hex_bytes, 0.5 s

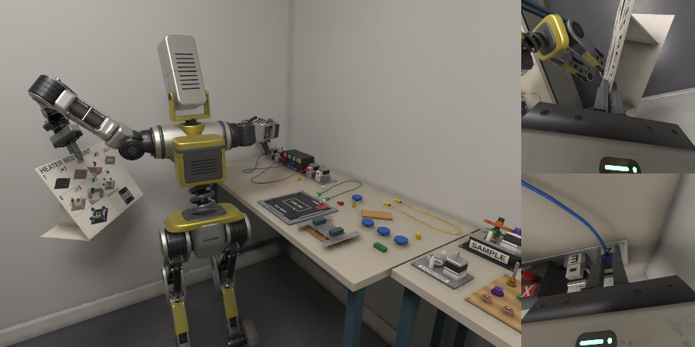R 41 515 1918, 38 90 21, -49 0 87, 15. L -724 352 1224, 46 86 -23, -86 49 10, 3. Base. Camera 573, 0 32 95, 100 0 0

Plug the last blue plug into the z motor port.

80A7FD7F57F67F57E9BA4800800800800800800FFF800800800
